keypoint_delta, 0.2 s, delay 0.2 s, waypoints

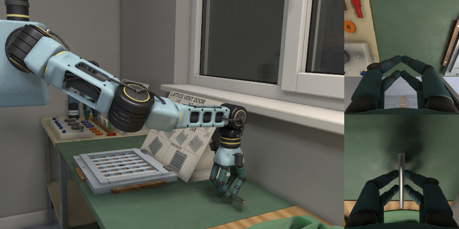R 171 383 897, 0 100 0, 88 0 47, 6, tips 19 -11 131, 19 11 131, -19 11 131, -19 -12 131. L -364 286 1468, 0 100 0, 45 0 -89, 0, tips 19 6 130, 19 -7 131, -19 -9 131, -19 5 130. Base. Camera 421, 0 18 98, 100 -3 0

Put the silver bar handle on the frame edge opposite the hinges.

R493478504506499502495499496t500516492i500477487m500476486r500526486 L499500500501500501501500501t500497499i500503498m500503498r500496498 B500500500
